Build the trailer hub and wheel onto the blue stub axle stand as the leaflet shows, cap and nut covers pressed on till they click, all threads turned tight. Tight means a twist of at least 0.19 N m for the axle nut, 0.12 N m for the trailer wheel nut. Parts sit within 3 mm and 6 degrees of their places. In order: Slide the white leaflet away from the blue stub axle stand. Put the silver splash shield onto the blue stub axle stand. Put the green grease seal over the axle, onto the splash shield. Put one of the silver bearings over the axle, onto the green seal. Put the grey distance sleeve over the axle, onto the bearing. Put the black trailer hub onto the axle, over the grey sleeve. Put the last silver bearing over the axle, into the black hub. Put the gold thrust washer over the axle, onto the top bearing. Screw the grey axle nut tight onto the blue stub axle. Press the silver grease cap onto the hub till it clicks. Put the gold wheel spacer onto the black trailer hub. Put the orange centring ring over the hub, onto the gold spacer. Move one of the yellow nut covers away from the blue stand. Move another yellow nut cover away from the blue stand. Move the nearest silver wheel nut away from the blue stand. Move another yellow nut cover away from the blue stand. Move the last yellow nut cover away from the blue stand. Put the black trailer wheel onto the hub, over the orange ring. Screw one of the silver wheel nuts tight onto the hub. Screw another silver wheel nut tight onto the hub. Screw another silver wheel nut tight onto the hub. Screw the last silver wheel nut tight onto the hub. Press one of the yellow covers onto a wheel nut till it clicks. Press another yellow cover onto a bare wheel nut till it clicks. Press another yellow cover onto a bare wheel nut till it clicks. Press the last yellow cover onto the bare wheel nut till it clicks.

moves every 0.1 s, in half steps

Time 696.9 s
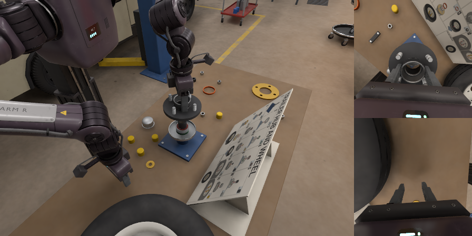C545 R451654327500600500426500567046e391549302 L502617377500600500519500402060e495523448

L497496503
L495506502
L495526502
L497540503
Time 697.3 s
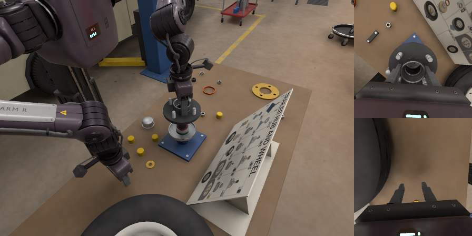C545 R451654327500600500426500567046e391549302 L502623377500600500519500402060e496525447

L498548505
L498546504
L498530504
L497514503
